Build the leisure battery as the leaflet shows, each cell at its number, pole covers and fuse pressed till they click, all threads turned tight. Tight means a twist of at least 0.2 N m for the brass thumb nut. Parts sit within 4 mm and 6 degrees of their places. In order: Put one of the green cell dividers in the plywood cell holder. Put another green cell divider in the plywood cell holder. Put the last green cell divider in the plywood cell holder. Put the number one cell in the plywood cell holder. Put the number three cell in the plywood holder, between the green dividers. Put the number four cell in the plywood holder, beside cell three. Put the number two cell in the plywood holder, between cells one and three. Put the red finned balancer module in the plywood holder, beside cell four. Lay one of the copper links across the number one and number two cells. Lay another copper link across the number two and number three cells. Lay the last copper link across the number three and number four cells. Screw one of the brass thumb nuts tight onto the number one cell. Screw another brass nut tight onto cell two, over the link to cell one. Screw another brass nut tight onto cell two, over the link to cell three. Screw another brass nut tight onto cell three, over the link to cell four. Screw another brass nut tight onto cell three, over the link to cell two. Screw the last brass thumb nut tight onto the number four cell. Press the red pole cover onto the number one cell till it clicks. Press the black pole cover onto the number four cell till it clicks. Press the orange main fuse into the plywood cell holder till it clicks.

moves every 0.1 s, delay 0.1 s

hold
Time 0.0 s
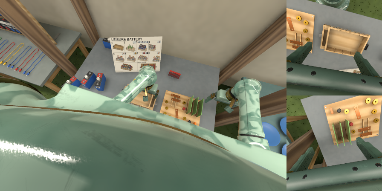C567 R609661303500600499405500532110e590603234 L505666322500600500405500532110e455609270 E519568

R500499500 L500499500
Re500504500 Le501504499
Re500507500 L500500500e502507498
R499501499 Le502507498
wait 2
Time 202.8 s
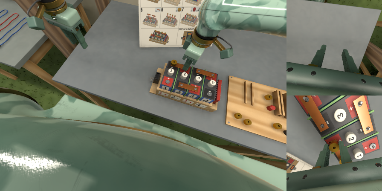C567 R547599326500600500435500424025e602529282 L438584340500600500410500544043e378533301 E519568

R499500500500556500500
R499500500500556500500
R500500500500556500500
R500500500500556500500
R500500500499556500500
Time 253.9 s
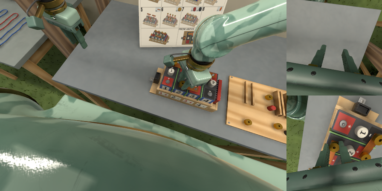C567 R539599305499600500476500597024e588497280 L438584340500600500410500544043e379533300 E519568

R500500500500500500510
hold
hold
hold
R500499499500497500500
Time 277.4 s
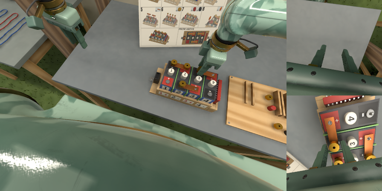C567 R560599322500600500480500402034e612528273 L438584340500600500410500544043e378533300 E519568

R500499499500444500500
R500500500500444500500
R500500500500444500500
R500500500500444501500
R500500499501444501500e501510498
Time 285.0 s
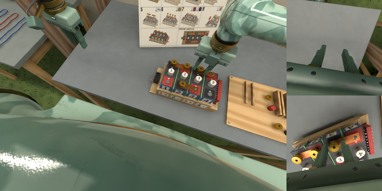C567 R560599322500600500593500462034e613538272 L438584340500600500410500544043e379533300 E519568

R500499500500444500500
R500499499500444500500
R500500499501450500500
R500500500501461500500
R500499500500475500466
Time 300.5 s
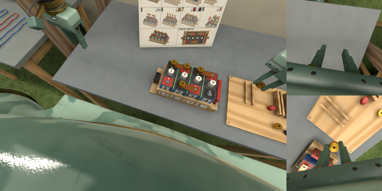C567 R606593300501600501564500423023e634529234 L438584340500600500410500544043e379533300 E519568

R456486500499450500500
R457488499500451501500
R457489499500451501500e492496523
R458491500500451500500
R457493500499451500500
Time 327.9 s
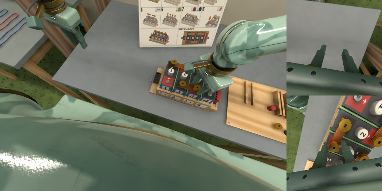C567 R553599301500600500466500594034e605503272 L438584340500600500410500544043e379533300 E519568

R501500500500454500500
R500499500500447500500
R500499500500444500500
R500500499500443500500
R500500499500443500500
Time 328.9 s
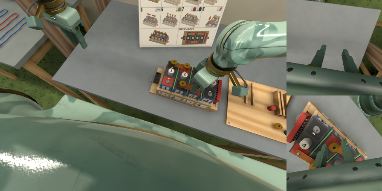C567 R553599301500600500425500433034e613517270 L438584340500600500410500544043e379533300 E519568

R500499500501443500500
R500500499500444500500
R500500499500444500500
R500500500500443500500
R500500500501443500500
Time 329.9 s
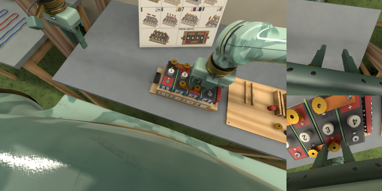C567 R553599301500600500595500470034e617532269 L438584340500600500410500544043e379533300 E519568

R500500499500455500500
R500500499500468500466
R500500500500483500500
hold
R500500500
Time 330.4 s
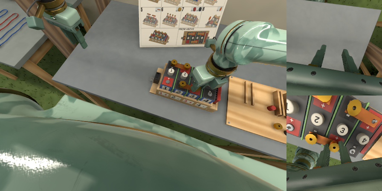C567 R553599301500600500595500530023e617537268 L438584340500600500410500544043e379533300 E519568

R500500500501503500500
R500500500501517500500
R500500500500534500500
R500500500500548500500
R500500500500556500500
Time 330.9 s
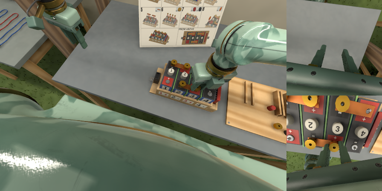C567 R553599301500600500600500496023e617535268 L438584340500600500410500544043e379533300 E519568

R500500500500559501500
R500500500500559501500
R500500500500561500500
R500500500500560500500
R500500500500560500500
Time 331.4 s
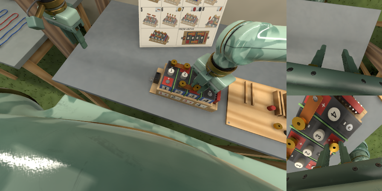C567 R553599301500600500542500409023e616528269 L438584340500600500410500544043e379533300 E519568

R500500500500560500500
R500500500500560500500
R500500500500560500500
R500500500500560500500
R500500500500560500500
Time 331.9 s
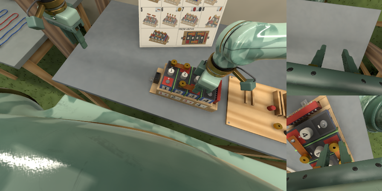C567 R553599301500600501438500422023e614520270 L438584340500600500410500544043e379533300 E519568

R500500500500560500500
R500500500500560500500
R500500500500561500500
R500500500500559501500
R500500499500549500500
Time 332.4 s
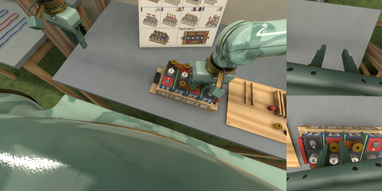C567 R553599301500600500402500520026e610512271 L438584340500600500410500544043e379533300 E519568

R499500499500536500500
R499500500500520500500
R500499500
hold
hold
R500499500500500500511
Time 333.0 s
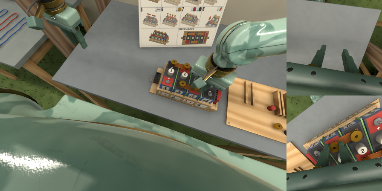C567 R553599301500600500420500559023e608508272 L438584340500600500410500544043e379533300 E519568

hold
hold
hold
R500497499
R500492499
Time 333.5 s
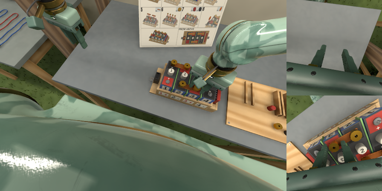C567 R553599301500600500420500559034e608508272 L438584340500600500410500544043e379533300 E519568

R501483499
R504473498500498500500
R515470494500492500500
R531477488500482500500
R545486483500475500503
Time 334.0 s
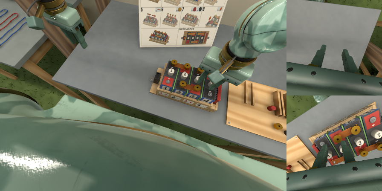C567 R557588299500600501415500552034e611502265 L438584340500600500410500544043e379533300 E519568

R554494480500471500500
R556500479500469500500
R556505479500468499500
R556509478499468499500
R557513478499469499500
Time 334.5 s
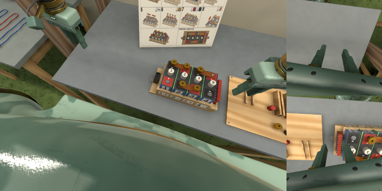C567 R586587289499600501400499500037e630512238 L438584340500600500410500544043e378533300 E519568

R556515479500470499503
R555518480500469499500
R555519480500469498500
R555521479500470498500
R554522480499471499500
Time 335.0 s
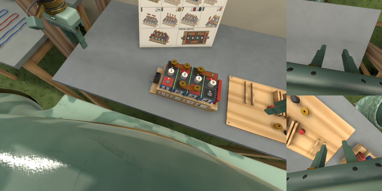C567 R615595278499600501416500446040e636528211 L438584340500600500410500544043e378533300 E519568

R554523480499471499500
R550524482500473499500
R542524484500477499500
R530522488500484499500
R516518494500491499500
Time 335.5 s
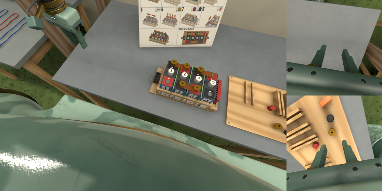C567 R640607268499600500450500413040e634534199 L438584340500600500410500544043e378533300 E519568

R507511498
R502505499
hold
hold
hold
R500503500
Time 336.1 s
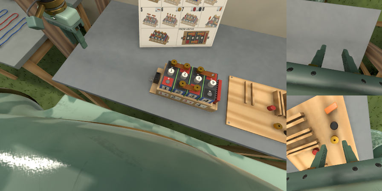C567 R643612267500600500454500411040e634535199 L438584340500600500410500544043e378533300 E519568

R500508500
R499515499
R499520498
R500519499
R500516500
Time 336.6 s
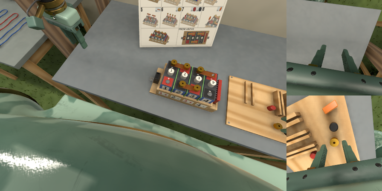C567 R642618267500600500454500411040e634535201 L438584340500600500410500544043e378533300 E519568

R500510500
R500505500
R500502500
hold
hold
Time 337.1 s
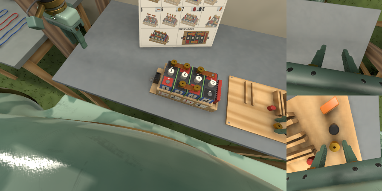C567 R643623267500600500454500411040e635535203 L438584340500600500410500544043e378533300 E519568

R500499499500500499460
hold
hold
hold
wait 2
R499495500
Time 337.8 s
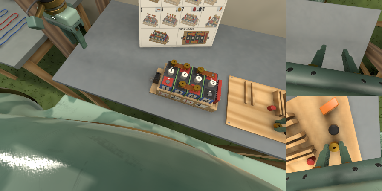C567 R643623267501600500454500411025e635535203 L438584340500600500410500544043e378533300 E519568

R499488500
R497477502500497500500
R493469505500491500500
R483467512500479501500
R473469520500466501500
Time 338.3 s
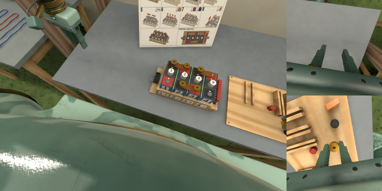C567 R640612269501600500463501407025e634535200 L438584340500600500410500544043e378533300 E519568

R465472525500457500500
R461474527500453500500
R460476528500452500500
R461478528500452500500
R460480528500451500500
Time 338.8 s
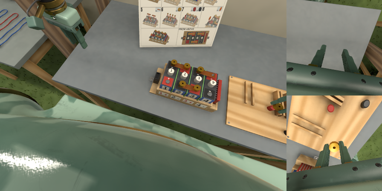C567 R621598283501600500544500410025e636531211 L438584340500600500410500544043e378533300 E519568

R460482528500451501500
R460483528500451501500e495488542
R460484528500451500500
R460485529500451500500
R461488528500451501500
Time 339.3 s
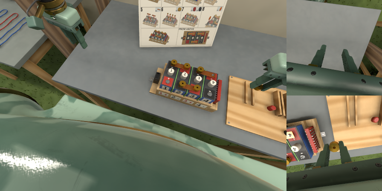C567 R599589298501600500598499480025e634525233 L438584340500600500410500544043e379533300 E519568

R461489528500450501500
R461491528500451500500
R462495527501453500500e479501541
R465502524501458501500
R476514517501470501500
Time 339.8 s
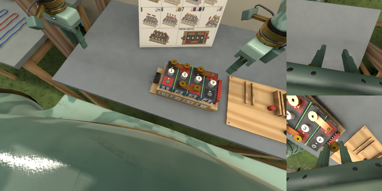C567 R578585313501600500576500564025e625524256 L438584340500600500410500544043e379533300 E519568

R488523509500484500500
R496521503500494500500
R499513500
R501505499501500500500
R501501499
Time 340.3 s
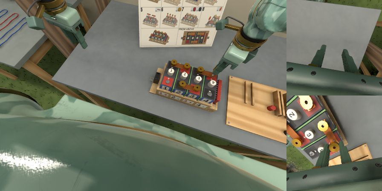C567 R573594317500600500561500580025e621531263 L438584340500600500410500544043e379533300 E519568

hold
hold
R500502499
R501504499500500501500
R501506499
R501507499
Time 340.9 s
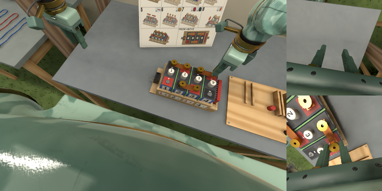C567 R574595317500600500560500580025e621532263 L438584340500600500410500544043e379533300 E519568

R501508499
R500506500
R500504500
R500503500
hold
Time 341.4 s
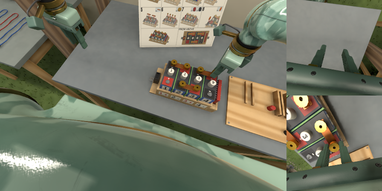C567 R574598317499600500560500580025e621534263 L438584340500600500410500544043e379533300 E519568

hold
hold
R500501500501516500500
R500501500501534500500
R500501500500546500500
R500501500499553500500e499487501
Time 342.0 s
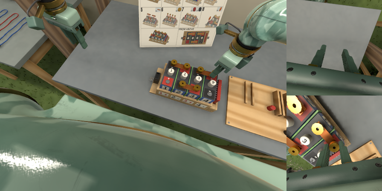C567 R574599317499600501577500563024e621533263 L438584340500600500410500544043e379533300 E519568

R500501500500556500500
R500501500500557500500
R500501500499556501500
R500501500499556501500e497485502
R500501500500556500500
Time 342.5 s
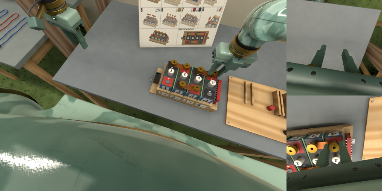C567 R574599317499600501595501468024e621527264 L438584340500600500410500544043e379534301 E519568

R500501500500556500500
R500501500499556500500
R500501500499556500500
R500501500500556500500
R500501500500556500500e494486504
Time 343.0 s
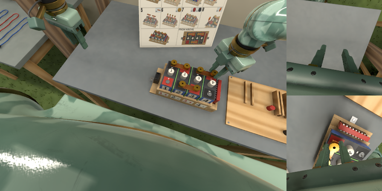C567 R574599317499600501521501402024e619520265 L438584340500600500410500544043e379534301 E519568

R500501499499556500500
R500501499499556501500
R500501499500556501500
R500501499499556500500e496492502
R500501500499556500500e498499502
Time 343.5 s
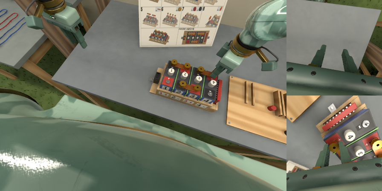C567 R574598317499600501426500432024e616512266 L438583340500600500410500544043e378533300 E519568

R500501500499556500500e499499501
R500501500500556501500e501503500
R500501500500556501500e501501499
R500501500500556501500e501500499
R500501500500556500500e501502500
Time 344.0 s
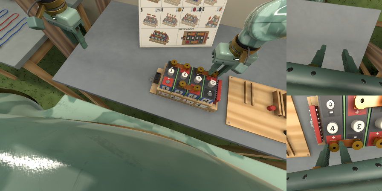C567 R574599317500600501404499529024e615512266 L438584340500600500410500544043e379533300 E519568

R500501500500556500500e500500500
R500501500500556501500
R500501500499556501500
R499501500499554500500
R500501500500545500500
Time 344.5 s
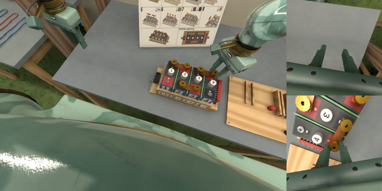C567 R574598317499600500477499597024e614509267 L438584340500600500410500544043e379533300 E519568

R500501500500532500500
R500501500500517500500
R500501500500506500500
hold
hold
